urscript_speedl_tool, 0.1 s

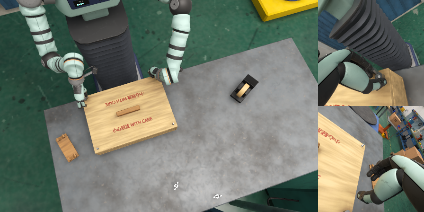R -334 1060 372, -1 100 0, -5 0 -100, 35, tips 13 16 104, 18 63 105, 3 63 105. L -5 1142 529, 0 100 0, 75 0 -66, 19, tips 23 -24 104, 15 -58 105, 4 -53 104. Base. Camera 2091, 1 95 31, 100 -1 0

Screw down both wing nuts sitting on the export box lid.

speedl(in_tool([0.000, 0.000, 0.000, 0.00, 0.00, 0.00]), a=5) # right
rq_move(144) # right
set_thumb([0.000, 0.000, 0.000]) # right
set_index([0.000, 0.000, 0.000]) # right
set_middle([0.000, 0.000, 0.000]) # right
speedl(in_tool([0.005, 0.001, -0.001, 0.00, 0.00, 0.00]), a=5) # left
rq_move(250) # left
set_thumb([0.000, 0.000, 0.000]) # left
set_index([0.000, 0.000, 0.000]) # left
set_middle([0.000, 0.000, 0.000]) # left
set_base([0.000, 0.000, 0.00])
